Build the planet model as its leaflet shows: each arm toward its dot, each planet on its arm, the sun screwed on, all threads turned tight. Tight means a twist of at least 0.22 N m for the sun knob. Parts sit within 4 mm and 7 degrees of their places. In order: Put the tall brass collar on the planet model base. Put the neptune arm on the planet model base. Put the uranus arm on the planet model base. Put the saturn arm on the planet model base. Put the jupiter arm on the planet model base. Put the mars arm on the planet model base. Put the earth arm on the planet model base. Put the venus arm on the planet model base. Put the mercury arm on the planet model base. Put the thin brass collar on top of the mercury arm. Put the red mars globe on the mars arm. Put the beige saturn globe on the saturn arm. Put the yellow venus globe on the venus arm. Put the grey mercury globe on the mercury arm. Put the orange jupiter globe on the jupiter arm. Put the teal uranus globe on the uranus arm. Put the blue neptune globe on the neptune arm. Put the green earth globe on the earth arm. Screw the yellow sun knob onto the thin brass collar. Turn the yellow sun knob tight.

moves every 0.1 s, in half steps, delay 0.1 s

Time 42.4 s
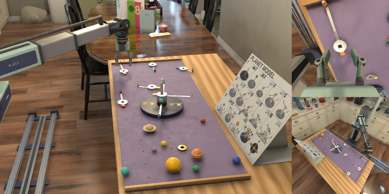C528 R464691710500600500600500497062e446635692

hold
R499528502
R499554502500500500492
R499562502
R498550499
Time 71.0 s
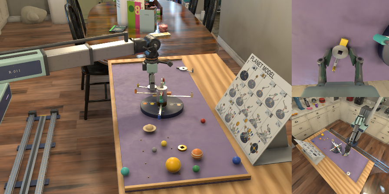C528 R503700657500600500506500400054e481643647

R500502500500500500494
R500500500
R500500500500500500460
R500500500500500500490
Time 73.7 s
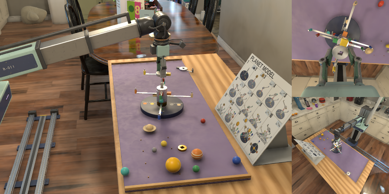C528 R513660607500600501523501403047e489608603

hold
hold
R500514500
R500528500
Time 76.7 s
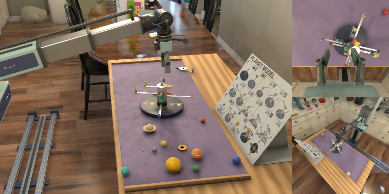C528 R520660624506600501516500401062e493608617

R540542624502516487500
R540540624502516487500
R539540626502516487500
R540542624500516487500
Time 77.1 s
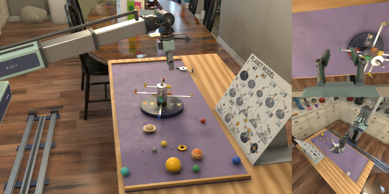C528 R527666645513599501506500400062e496614636

R541540627500516487500
R539540626500516487500
R540542624500516487500
R540542624500516487500
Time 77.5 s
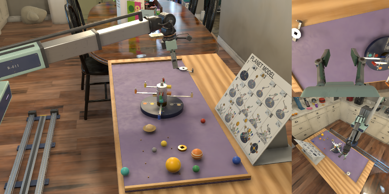C528 R533673666520598499496500400062e499620656

R540540624500516487500
R539540626500516487500
R540540624498516486500
R539540626497516487500
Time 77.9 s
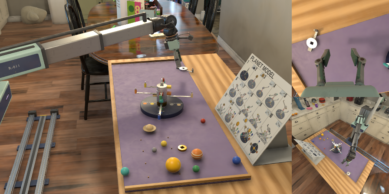C528 R540680687527596496487500401062e503628677

R539540621497516487500
R536538613499516488500
R532530595498512490500
R520520562499508493500
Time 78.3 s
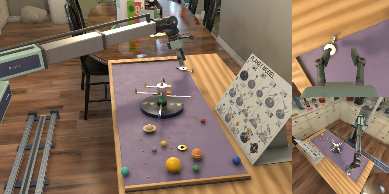C528 R547687708534594492477500403062e507635698

R509510531
hold
hold
hold
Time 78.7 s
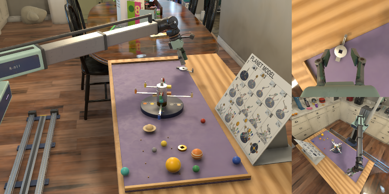C528 R549690715536593490474500403062e508637707

R502528501
R503554499500500500492
R503564499
R503550499
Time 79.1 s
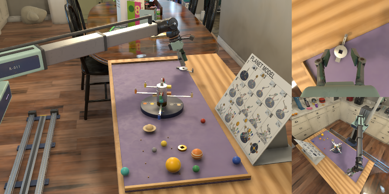C528 R550693716536593490474500403062e508641707

R500526500
hold
hold
R500500500500500500494
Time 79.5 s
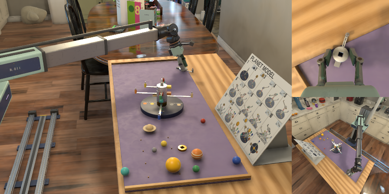C528 R550700715536593490474500403054e509647707

hold
hold
hold
R500500500500500500490
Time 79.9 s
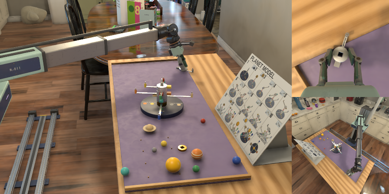C528 R550700715536593490474500403048e509647707

R500500500500500500490
R500500500500500500490
hold
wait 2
R496468494
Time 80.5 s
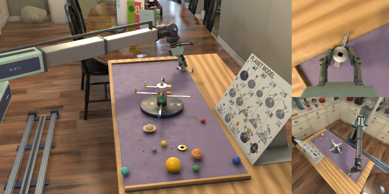C528 R550700715536593490474500403047e509647707

R492440480500498500500
R481422445500492500500
R471430408500488500500
R464442382500484500500
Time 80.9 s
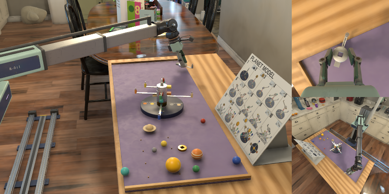C528 R548691711537593491476500403047e507640703

R460450372500484500500
R459454369500482500500
R459456369500482500500
R458454368500482500500
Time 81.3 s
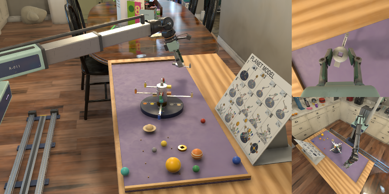C528 R541682689538593495486500401047e500632682

R458456368500484500500
R459454371499484502500
R459454369499484502500
R459456369500482500500
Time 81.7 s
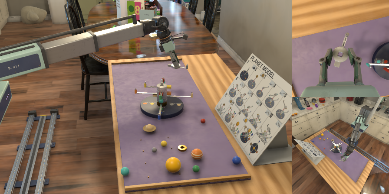C528 R534674667538593499496500400047e491625660

R458456368500482500500
R458454368500482500500
R458454368498482499500
R459456369500482500500
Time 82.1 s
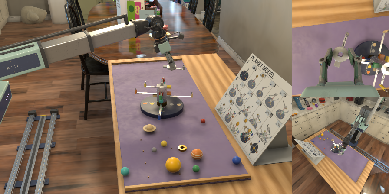C528 R527667645538593503507501400047e484618637

R458456368500484500500
R458460368500484500500
R459466371498484499500
R461482379498484499500
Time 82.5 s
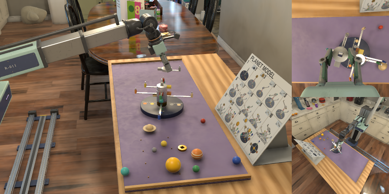C528 R520660623537592507517501401047e476612615

R468500396500486500500
R479508431
R489506465
hold
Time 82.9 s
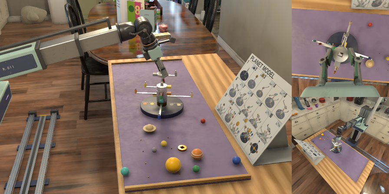C528 R515659607537592510524501403047e470611598

hold
hold
R500512500
R500526500
R500536500
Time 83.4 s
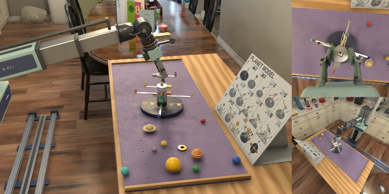C528 R515659606537592509524500403047e469612597

R500538500
R500536500
R500532500
R500530500
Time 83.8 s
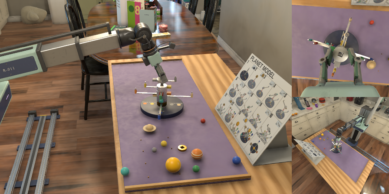C528 R515666606537592509524500403047e469617597

R500526500
R500518500
hold
hold
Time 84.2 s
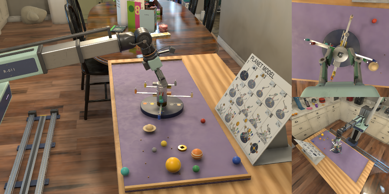C528 R515670606537592509524500403047e469621597

R500502500500500500515
hold
hold
hold
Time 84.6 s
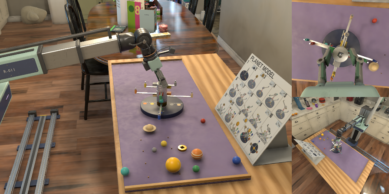C528 R515671606537592509524500403062e469621597

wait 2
R501468498
R503438490499498502500
R508422459497494505500
R514434424496488512500
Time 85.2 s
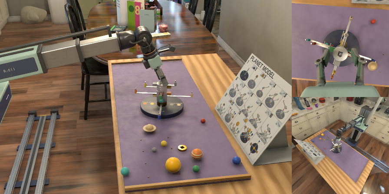C528 R515666606537592509524500403062e469618596

R522468392494484515500
R525500373495482518486
R525528369494480517500
R525542369494480517500
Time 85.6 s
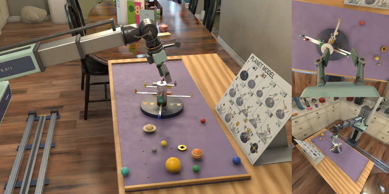C528 R518659591529595510532500405062e477610583

R526554371494480517500
R526560374492482516500
R526566376492482516500
R525566378491482513500
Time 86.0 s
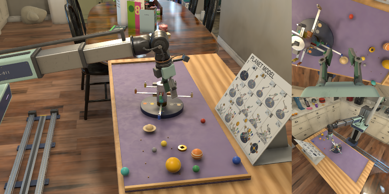C528 R522667569519598509542500409048e487615565

R522568379492482516500
R523568377490482515500
R525570378490482515500
R524568380491482513500
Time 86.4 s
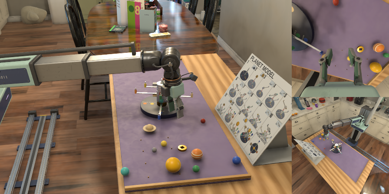C528 R526678548509599506552500414048e496624548

R521562389492484512500
R517552405491486509500
R511534440
R507516470495496504500
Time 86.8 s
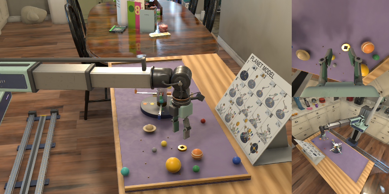C528 R529689529502600502560501420048e504633533

hold
hold
hold
hold
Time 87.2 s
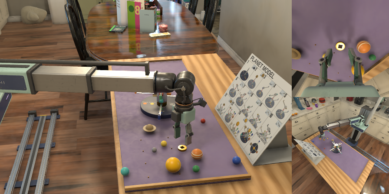C528 R530691526500600500561500421048e506635531

R500524500
R500548500500500500492
R500556500
R500546500
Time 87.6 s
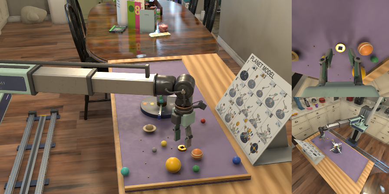C528 R530696526500600500561500421041e506638531

R500526500
hold
hold
R500500500501500498494
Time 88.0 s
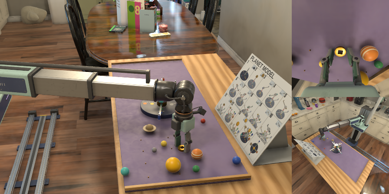C528 R530700526500600500561500421040e506643531

hold
R500500500
hold
R500500500500500500466
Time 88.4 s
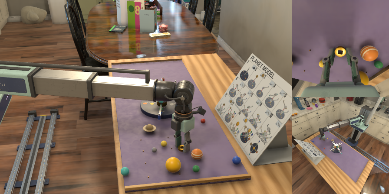C528 R530700526500600500561500421034e506643531

hold
hold
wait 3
R499470506
R496442516500504500500
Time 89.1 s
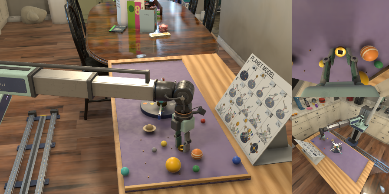C528 R530700526500600500561500421032e506643531

R490420546500510500500
R482420579500516500500
R478428604499522502500
R476434616500524500500
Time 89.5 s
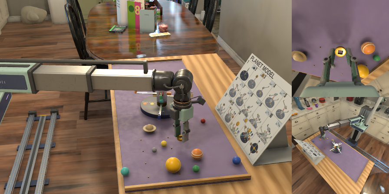C528 R529690532500600500558500418032e504634536

R474438620500526500500
R475438622500526500500
R474438621502526501500
R474438620502526501500
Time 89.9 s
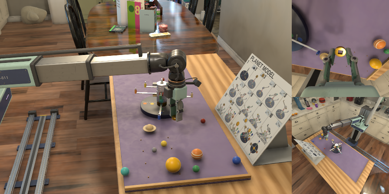C528 R525679552500600500545499411032e500624554

R474440620502526501500
R475440622500528500500
R475444622500528500500
R474446624500528500500
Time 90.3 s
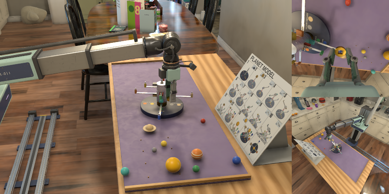C528 R521668572500600500531500405032e496615572

R474454626501526498500
R474460626503526499500
R475480615502524501500
R478496599502522501500
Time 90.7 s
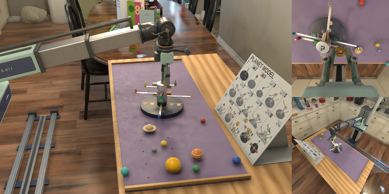C528 R517660593501600500515499401032e492608590

R487504565
R493504535500508500500
hold
hold
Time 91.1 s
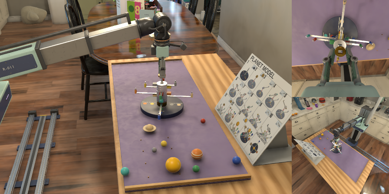C528 R514660606500600500506500400032e489608602

hold
R501514498
R501528498
R501536498
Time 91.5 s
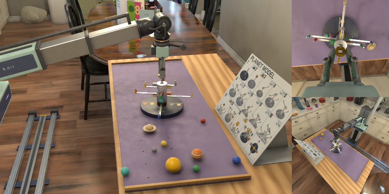C528 R514661606500600500505500400032e489608602

R500536500
R498532499
R500528500
R500518500
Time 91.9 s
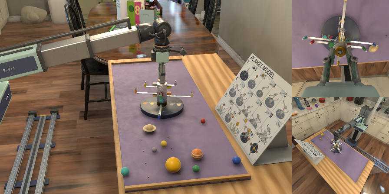C528 R514667606500600500505500400032e489613602

hold
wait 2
R500502500500500500516
hold
hold
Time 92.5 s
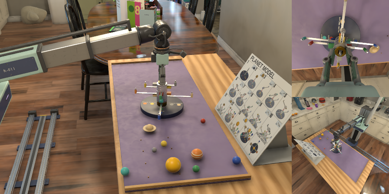C528 R514668606501600500505500400032e489615602

hold
hold
hold
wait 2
R504468497
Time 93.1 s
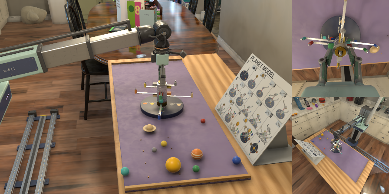C528 R514668606501600500505500400049e489615602

R512440490
R539432468500498500500
R569450445500496500487
R593484429500494500500
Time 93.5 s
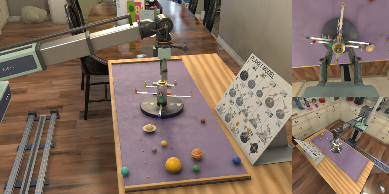C528 R517660603501600500506500400049e491609600

R603514422500494500500
R599546425500494500500
R593572429500494500500
R585590436500494500500
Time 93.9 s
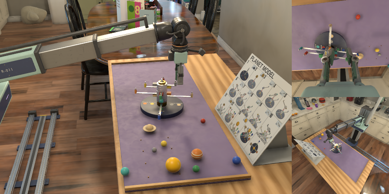C528 R534663591500600500509500400035e507609590

R579596437
R579598439500496500500
R576598440500496500500
R570590446500496500500
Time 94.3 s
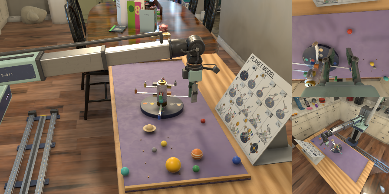C528 R547679580500600500512500401035e521622580

R560578454500496500500
R539550468
hold
R505506496
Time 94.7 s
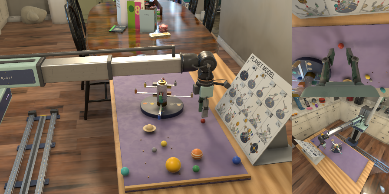C528 R557691573499600501514501401036e531634573

hold
hold
R500524500
R500546500498500499492
R500556500
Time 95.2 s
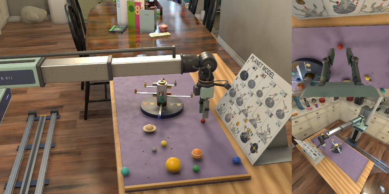C528 R557692572500600500514500401035e532636572

R499546502
R499524502
R500512500
hold
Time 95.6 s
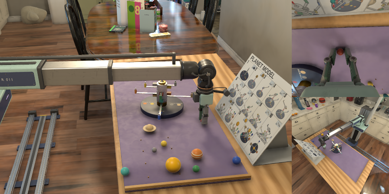C528 R557700573500600500514500401027e532643573

R500502500500500500494
hold
hold
hold
